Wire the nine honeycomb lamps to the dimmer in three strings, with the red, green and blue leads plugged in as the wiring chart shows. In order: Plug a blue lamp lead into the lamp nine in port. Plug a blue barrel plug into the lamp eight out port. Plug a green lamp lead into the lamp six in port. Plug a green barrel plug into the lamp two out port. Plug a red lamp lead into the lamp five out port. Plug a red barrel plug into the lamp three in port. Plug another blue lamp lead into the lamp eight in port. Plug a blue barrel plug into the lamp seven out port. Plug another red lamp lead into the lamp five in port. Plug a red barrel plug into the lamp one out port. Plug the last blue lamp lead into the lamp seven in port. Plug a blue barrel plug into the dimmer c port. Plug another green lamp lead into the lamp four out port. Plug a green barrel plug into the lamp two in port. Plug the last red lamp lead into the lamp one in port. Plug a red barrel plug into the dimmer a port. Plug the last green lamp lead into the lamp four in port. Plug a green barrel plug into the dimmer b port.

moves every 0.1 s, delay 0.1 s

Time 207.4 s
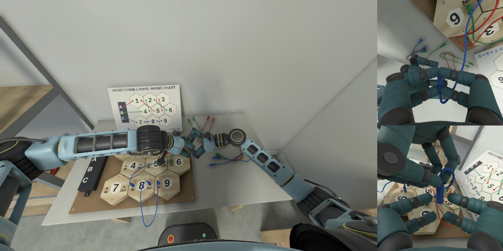C549 R495624329406533508498473596025t518480609i519520609m481517609r481483609e592607263 L494618325544579542424507565000t519503610i519493611m481491609r481508609e397569281 E495548

Rm500502500
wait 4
R499500499
hold
R499500499
hold
hold
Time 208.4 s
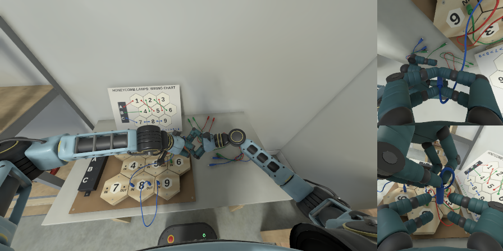C549 R495624329406533508499473596025t518480609i519520609m481520609r481480609e592607263 L494618325544579542424507565000t519503610i519493611m481491609r481508609e397569281 E495548

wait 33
R504498498 L491498496498500502500e496491499
R509496498 L480496493497500504500e488489493
R512495497 L463495487496500506500e476486482
R512495497 L449495480495500507500e466485470
R508496497 L439497474494500507500e461486459
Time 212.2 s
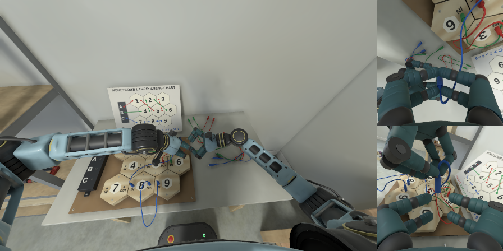C549 R498623329406533508499473596025t518480609i519520609m481520609r481480609e594606261 L486617322540582540424506565000t519503610i519493611m481491609r481508609e390565276 E495548

L435499471494500507500e460486451
R501499499 L434501470495501506500e462487443
L435504469495501506500e466489438
L435507469495500506500e472490435
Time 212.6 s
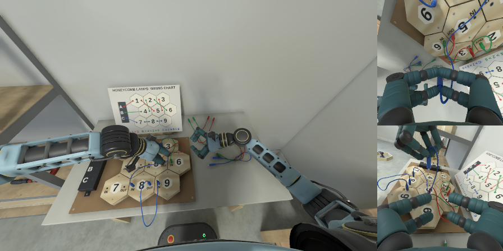C549 R500622329406533508499473596025t518480609i519520609m481520609r481480609e595605261 L465617313534587535424504565000t519503610i519493611m481491609r481508609e376560258 E495548

L436511468495500506500e479490434
L437515468495500506500
L439519468494500506500
L441526469494500507500
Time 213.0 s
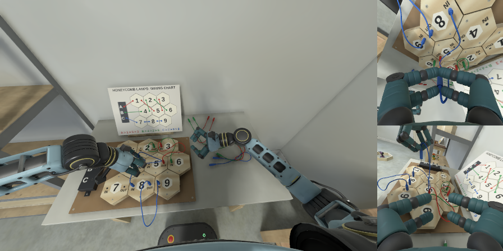C549 R500622329406533508498473596025t518480609i519520609m481520609r481480609e595605262 L446620305530590531424503565000t519503610i519493611m481491609r481508609e371558241 E495548

L444533471494500507500
L451543475494500507500
L460549479494500507500
L474546486495500507500
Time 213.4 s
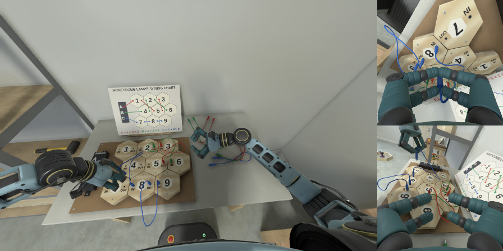C549 R500622329406533508498473596025t518480609i519520609m481520609r481480609e595606262 L427631296523594525424502564000t519503610i519493611m481491609r481508609e370555224 E495548

L486537491
L494522495498500503500
L498510497499500502500
hold
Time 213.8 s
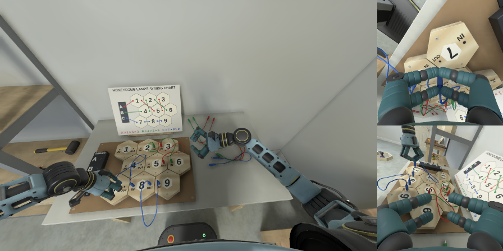C549 R500622329406533508499473596025t518480609i519520609m481520609r481480609e595605262 L420645292518596520424501565000t519503610i519493611m481491609r481508609e370557226 E495548

L501500499
hold
hold
hold
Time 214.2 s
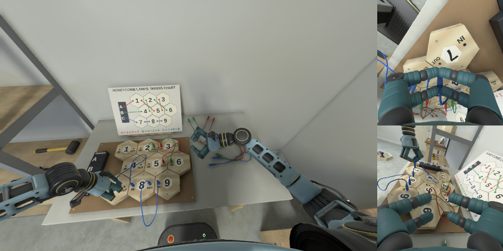C549 R500622329406533508499473596025t518480609i519520609m481520609r481480609e595605262 L420645292517597520424500564000t519503610i519493611m481491609r481508609e370557226 E495548

hold
R501499499
R502499499 L501499499
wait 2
L501499499
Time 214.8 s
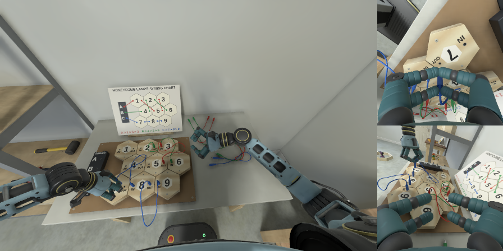C549 R500622329406533508499473596025t518480609i519520609m481520609r481480609e595605262 L420645292517597520424500565000t519503610i519493611m481491609r481508609e370557226 E495548

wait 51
R507500503506498495500 L501506499499500502500
R515500507514494490500 L501513499499500503500
R528500514526487481500 L501517499
R539501520535481474500 L501517499
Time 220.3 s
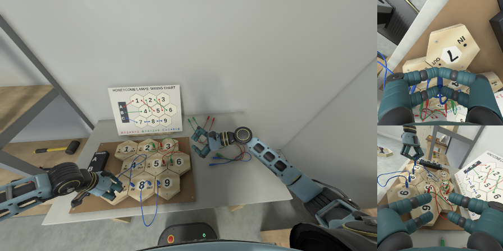C549 R503623331408539508493464593025t518480609i519520609m481520609r481480609e597603264 L420648292515597519424499565000t519503610i519493611m481491609r481508609e370558229 E495548

R547501524540474469500 L501513499
R549501526540469467500 L501509499
R550501527538465466500 L500507499
R550501527535462466500 L500506499
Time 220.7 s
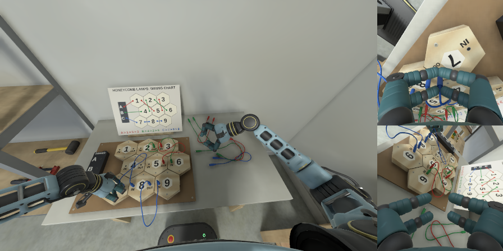C549 R516624337422562506457439567025t518480609i519520609m481520609r481480609e600596270 L420652292515597519424499565000t519503610i519493611m481491609r481508609e370559230 E495548

R550501527532458467500 L500506499
R550501526528455467500 L501506499
R549502526524453467500 L500507499
R549502526520451467500 L500510499r500494496
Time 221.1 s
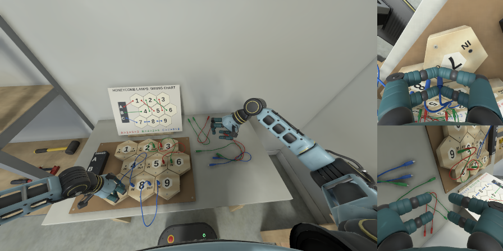C549 R533625346448585504416448513025t518480609i519520609m481520609r481480609e600588278 L420654292515597519424499564000t519503610i519493611m481491608r481508608e370560231 E495548

R548503526515449467500 L500512499
R546503526510449468500 L499514499
R538502522506457473500 L499513499t500495497i500507496m500503500r500497500
R527501516502468480500 Li500507495m500503500
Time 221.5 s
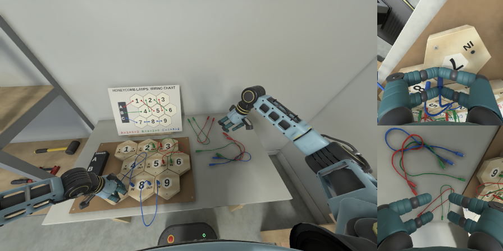C549 R550627356481598502413484453025t518480609i519520609m481520609r481480609e596581287 L420656292515597520424498565000t519503610i519493611m481492606r481508606e370561233 E495548

R515500509501481487500 L499505499
L499500499i500507495
R502500501 L500496499
L500494499499500501500
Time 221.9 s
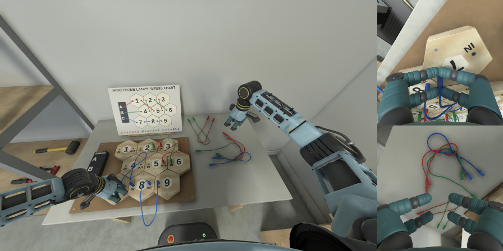C549 R558627360498600501429499430025t518480609i519520609m481520609r481480609e593578291 L420657292515597520424499564000t519503611i519492611m481491606r481509606e370561233 E495548

L500494499t500495496i500508495m500505499r500496499
Li500509494r500495497
Lt500494495m500506496r500494496
Li500510493m500507495
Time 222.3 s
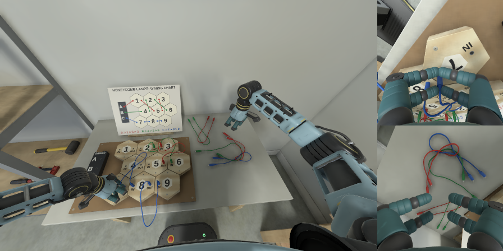C549 R558627359499600501429500430025t518480609i519520609m481520609r481480609e594578291 L420655291514597519424499564000t519503610i519492611m481491609r481509609e370560232 E495548

Lr500493495
Lt500493495
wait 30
L501499499t500494495
Lt500499502i500505500m500502502r500498502
Lt500518515i500487514m500486515r500515516
Lt500535520i500470519m500473520r500528520
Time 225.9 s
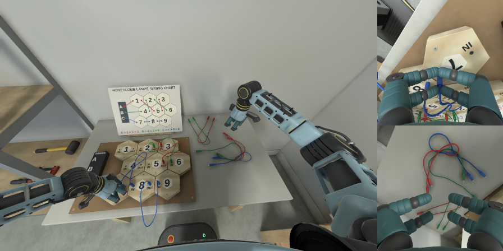C549 R558627359499600501429500430025t518480609i519520609m481520609r481480609e594578291 L420655291514597519424499564000t519504613i519492613m481491611r481509611e370560232 E495548

Lt500537515i500465516m500469517r500532517
L500498499m500476509r500524509
L500493499
L500488499r500506501
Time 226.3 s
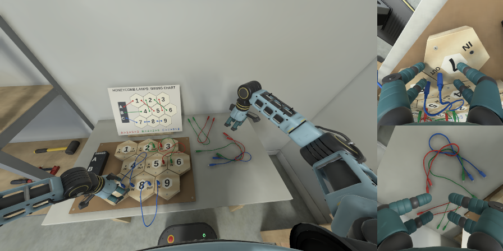C549 R558627359499600501429500430025t518480609i519520609m481520609r481480609e594578291 L420655291514597519424499564067t519542631i519459631m481460631r481540631e370560231 E495548

L501480499
L501472499
L500467499
L500465499
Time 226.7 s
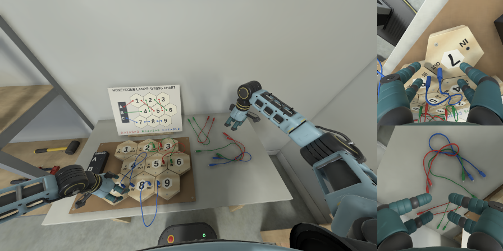C549 R558627359499600501429500430025t518480609i519520609m481520609r481480609e594578291 L420649291514597519424499564071t519544631i519456631m481457631r481544631e370559229 E495548

L501466499
L501468499
L500472499
L500475499
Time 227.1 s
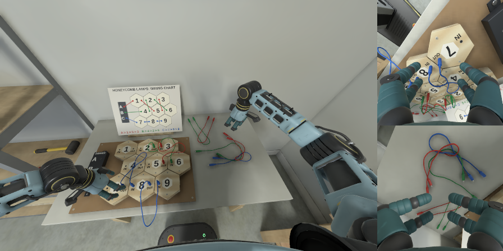C549 R558627359499600501429500430025t518480609i519520609m481520609r481480609e594578291 L420638291514597519424498564072t519544631i519456631m481457631r481544631e370555224 E495548

L501478499
L501480499e501500495
L500481499e500501495
L500482499e500501495
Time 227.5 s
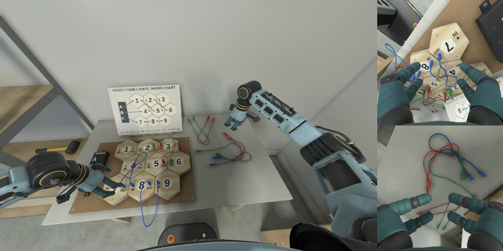C549 R558627359499600501429500430025t518480609i519520609m481520609r481480609e594578291 L420630291514597519424498564072t519544631i519456631m481457631r481544631e370554221 E495548

L500481500e500499496
L502479501500502500500e499499499
L511473506499509500500
L522469511498517501500
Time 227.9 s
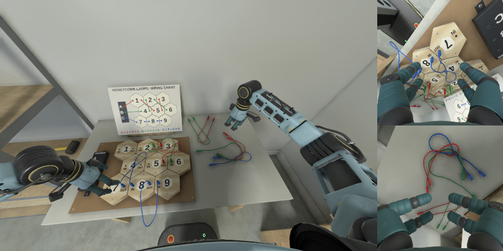C549 R558627359499600501429500430025t518480609i519520609m481520609r481480609e594578291 L420623292514597519424498565072t519544631i519456631m481457631r481544631e370553219 E495548

L534470518498521501500
L541475523499521501500
L546481525500519500500
L548485525500516500500t500498496i500504493m500503493r500496493e510501565
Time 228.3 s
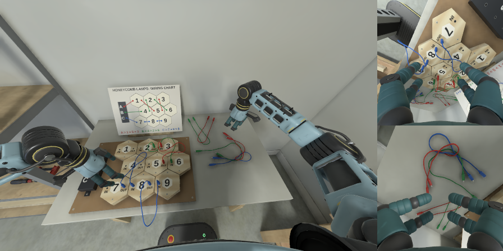C549 R558627359499600501429500430025t518480609i519520609m481520609r481480609e594578291 L431613298517598513441499581072t519544631i519456631m481456631r481544631e370555237 E495548

L549487524500515500500t500487485i500515482m500514482r500485482
L550488524500514500500t500485482i500515482m500514482r500485482
L550490524500514499500t500494495i500501499m500502499r500499499
L551491524500514499500t500499499i500503499m500503499r500497499
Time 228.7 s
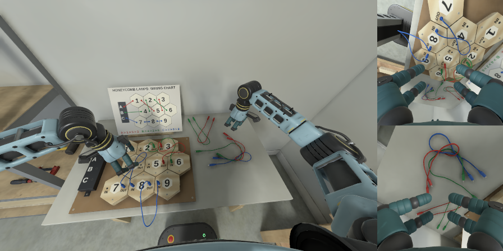C549 R558627359499600501429500430025t518480609i519520609m481520609r481480609e594578290 L445610305518598510454500589047t519532618i519468618m481468618r481532618e374555254 E495548

L551493523500514499500t500501499i500499499m500499499r500501499
L551494522501515499500t500497496i500506495m500505495r500494495
L552495521501516499500t500495496i500508495m500508495r500492495e539498545
L550495519501517498500t500494498i500509496m500509496r500491496e540496540
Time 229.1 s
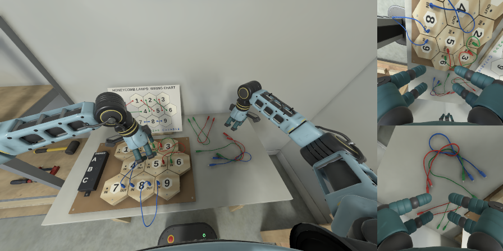C549 R558627359499600501429500430025t518480609i519520609m481520609r481480609e594578290 L462607313520598506470501595044t519530616i519470617m481469617r481530617e385556272 E495548

L542497514501516498500t500501499i500498499m500499499r500502499e535498531
L532498508501513498500t500499499i500500499m500500499r500500499
L518499504t500502499i500497499m500497499r500503499
L508499501501504499500t500498499i500503498m500503498r500497498
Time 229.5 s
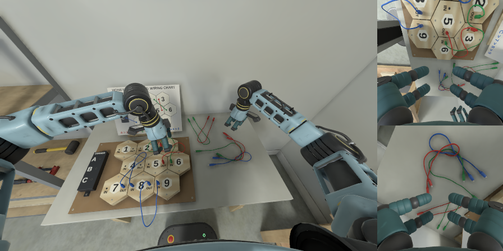C549 R558627359499600501429500430025t518480609i519520609m481520609r481480609e593578290 L477605319522598502488501599037t519527613i519474614m481474614r481526614e397554283 E495548

Lt500496497i500506496m500507496r500494496
Lt500500499i500500499m500500499r500500499
Lt500503501i500496501m500496501r500504501
Lt500503501m500494501
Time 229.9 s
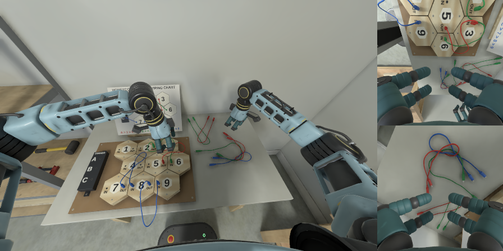C549 R558626359499600501429500430025t518480609i519520609m481520609r481480609e594578290 L480605319522597502492500600031t519525611i519477611m481478611r481523611e399554284 E495548

Li500496501
Li500498500r500502500
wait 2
L498500498
hold
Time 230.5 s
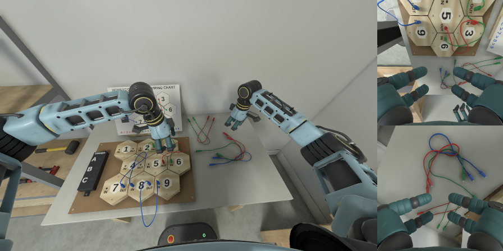C549 R558626359499600501429500430025t518480609i519520609m481520609r481480609e593578290 L480605319523597502492500600040t519528612i519472612m481472612r481528612e398555284 E495548

hold
hold
hold
B503500500
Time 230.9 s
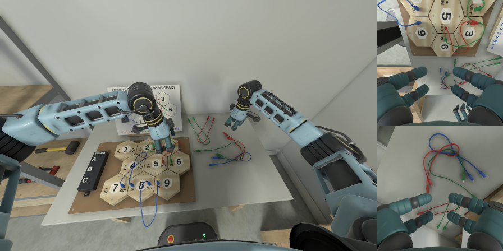C549 R558626359499600501429500430025t518480609i519520609m481520609r481480609e594578290 L479605319523597502492500600040t519528612i519472612m481472612r481528612e398555284 E495548

B513500500
B525499500
B535499500
B539499500
